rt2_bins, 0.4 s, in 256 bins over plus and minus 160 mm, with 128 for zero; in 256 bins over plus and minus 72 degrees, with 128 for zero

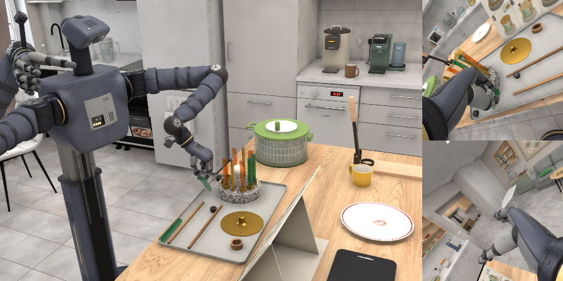R 517 -381 647, 95 29 -13, 30 -95 5, 96, tips 15 -12 123, 21 106 124, 4 106 125, -13 107 122, -28 104 102. L 453 165 105, 0 1 -100, -93 -37 0, 4, tips 15 -32 124, 16 -58 126, 7 -44 69, -10 -41 60, -21 -40 55. Camera 1409 -892 866, -60 70 -40, 77 63 -6

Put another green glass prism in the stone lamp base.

0 128 128 128 128 128 128 0 128 128 128 128 128 128 128 128 128 128 128 128 128 128 128 128 127 141 145 135 128 255 128 128 128 128 128 128 128 128 128 128 128 128 128 128 128
